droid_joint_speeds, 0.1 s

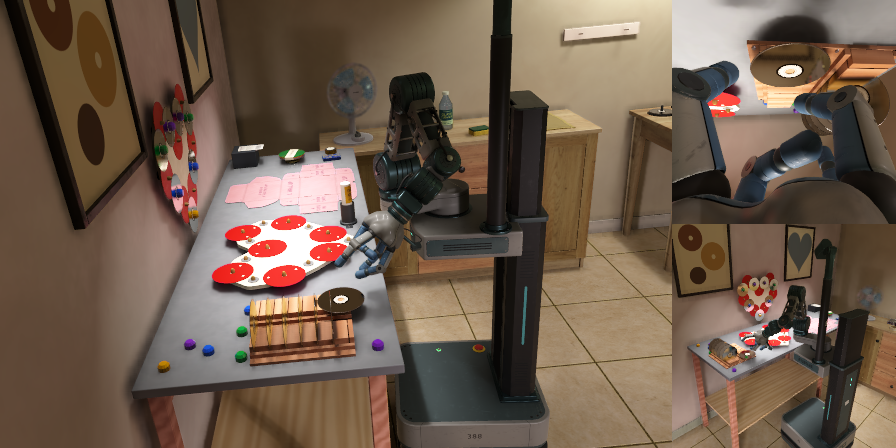R joints -25 -89 18 127 55 28 26, 336 412 113, 70 20 -68, 32 77 55, 130, tips 0 -74 158, 29 0 158, 0 74 158, 24 0 98. Torso joints 576. Base. Camera 240 1659 793, 9 -91 -41, -99 -6 -9

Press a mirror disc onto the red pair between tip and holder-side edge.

[0.14, 0.07, -0.01, -0.19, -0.17, 0.09, 0.95, 0.19, 0.000, 0.000, 0.000, 0.000, 0.000, 0.000, 0.000, 0.000, 0.000, 0.000, 0.000, 0.000, 0.000, 0.000, 0.000, 0.00]
